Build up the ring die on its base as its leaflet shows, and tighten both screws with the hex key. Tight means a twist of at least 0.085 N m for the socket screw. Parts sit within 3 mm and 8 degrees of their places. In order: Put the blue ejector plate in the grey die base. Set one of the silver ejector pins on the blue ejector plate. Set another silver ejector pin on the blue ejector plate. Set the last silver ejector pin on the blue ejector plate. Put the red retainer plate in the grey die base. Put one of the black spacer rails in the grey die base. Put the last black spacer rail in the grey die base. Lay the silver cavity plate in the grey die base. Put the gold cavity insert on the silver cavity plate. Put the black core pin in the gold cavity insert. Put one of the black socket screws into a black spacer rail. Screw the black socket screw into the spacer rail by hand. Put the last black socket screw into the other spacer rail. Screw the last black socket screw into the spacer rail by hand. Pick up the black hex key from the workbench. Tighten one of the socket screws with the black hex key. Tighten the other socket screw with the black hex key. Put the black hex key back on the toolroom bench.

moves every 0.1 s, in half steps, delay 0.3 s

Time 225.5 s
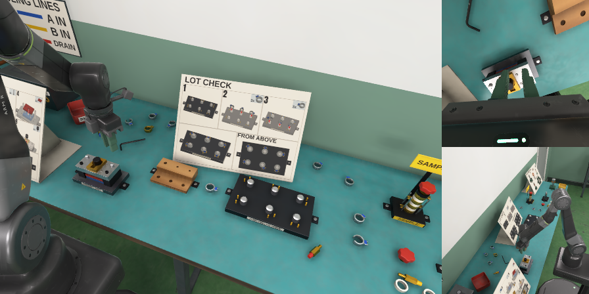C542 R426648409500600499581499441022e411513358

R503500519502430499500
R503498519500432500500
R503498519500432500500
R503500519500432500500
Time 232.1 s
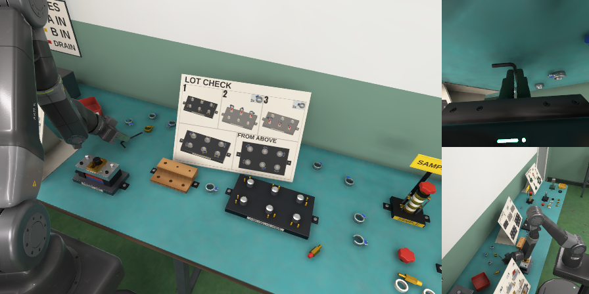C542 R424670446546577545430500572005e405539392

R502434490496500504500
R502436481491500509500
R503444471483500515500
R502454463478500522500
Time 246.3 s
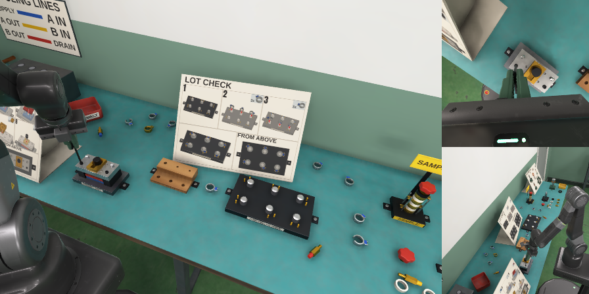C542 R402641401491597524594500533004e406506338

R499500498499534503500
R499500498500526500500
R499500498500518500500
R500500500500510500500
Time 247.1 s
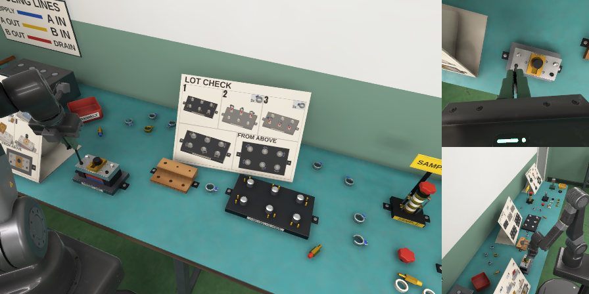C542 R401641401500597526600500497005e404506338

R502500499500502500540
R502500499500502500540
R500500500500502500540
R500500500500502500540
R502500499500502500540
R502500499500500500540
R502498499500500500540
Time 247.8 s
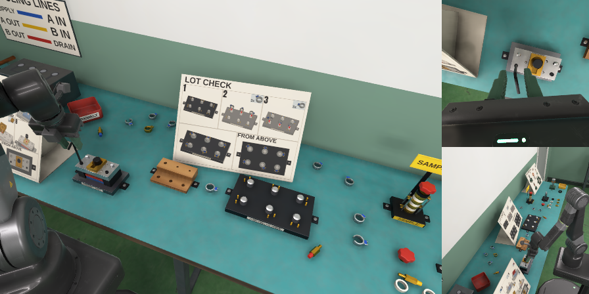C542 R401641401501597526600500497040e403506338

R500498500500500500540
R499500498500500500523
hold
R502500499502498499500
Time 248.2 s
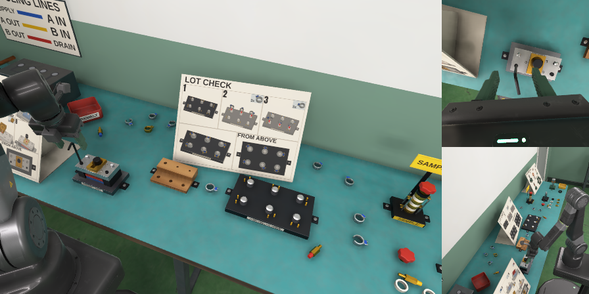C542 R402641401501597526600500496067e403506338

R503500501506488499500
R503500501511474499500
R504502503515460499500
R504504504518450500500
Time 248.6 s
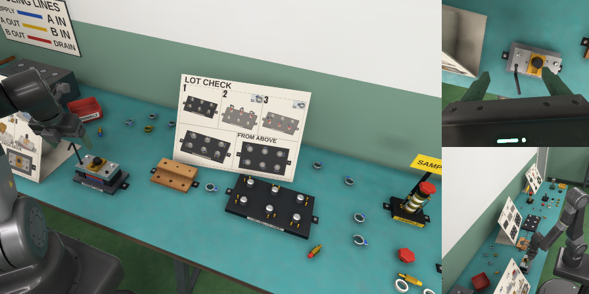C542 R401641401501597526600500497090e403506338

R504504503516456501500
R503502501513468500500
R503500501512472501500
R503502501510472502500
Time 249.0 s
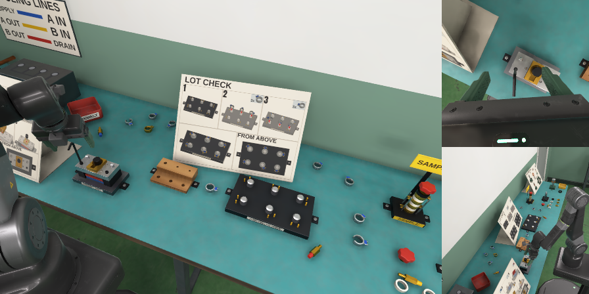C542 R402642402493593535597498525090e405506338

R500502500510470502500
R500502500508470503500
R500502500509470504500
R500502500510470506500
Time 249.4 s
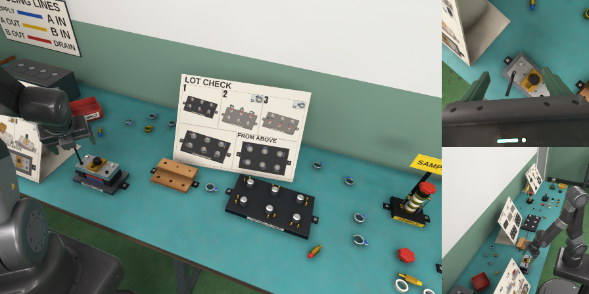C542 R402642402483590541589496546090e407506338

R499502498513466507500
R499502498513456509500
R499502498515448512500
R499500498517442516500
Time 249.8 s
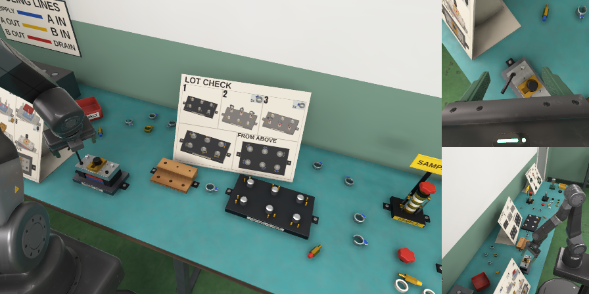C542 R402643402471586542577495564090e412506340

R499502494515440517500
R499502494513440518500
R500502491510442520500
R500502491507450519500
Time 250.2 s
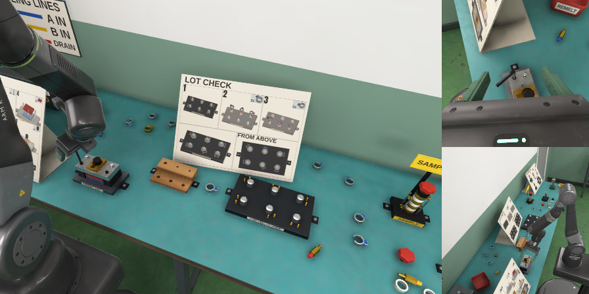C542 R402643402449578537549492587090e420509349

R501502493505462515500
R499502494502480508500
R500500496
hold
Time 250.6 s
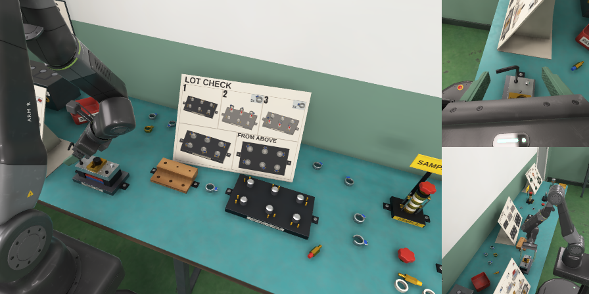C542 R402644401427567516511488599090e428516363

hold
R499500503496494500460
R500500504489486501460
R501500506487484502460
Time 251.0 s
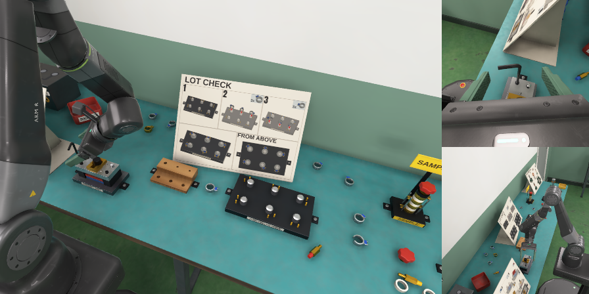C542 R402644400424564510503488599090e430518366

R501500506487486502460
R499498503494492501479
R499498498498496501500
hold
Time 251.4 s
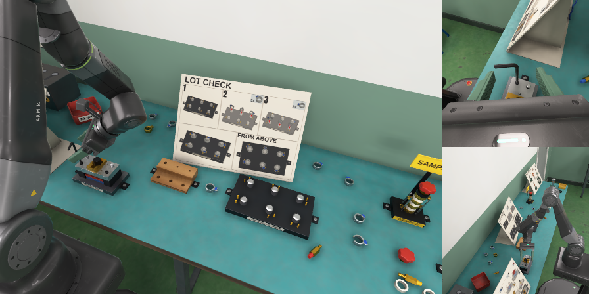C542 R402644401423564500495494600061e429520369

R499500498500500500460
R500500500500500500460
hold
hold
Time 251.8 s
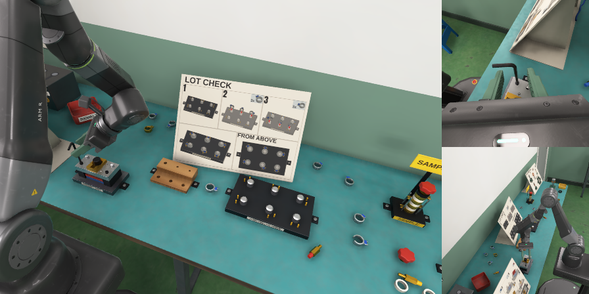C542 R402644402422563494490497599040e429521371

hold
hold
R499476498
R500456500501500497500
R504458504503496487500
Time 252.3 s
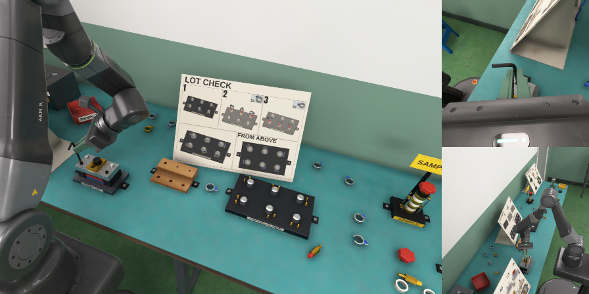C542 R402644402422563494490497599005e429522371

R510474515503492479500
R519488529504486464500
R527498540507482452500
R531504547511480443500
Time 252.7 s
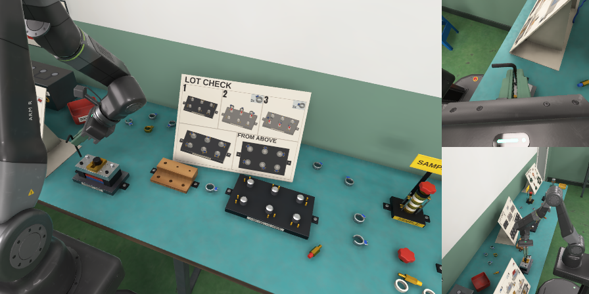C542 R403637403427568493488497599005e426517364

R535506552517478440500
R537508555519478439500
R538508557521478440500
R538508557524478441500
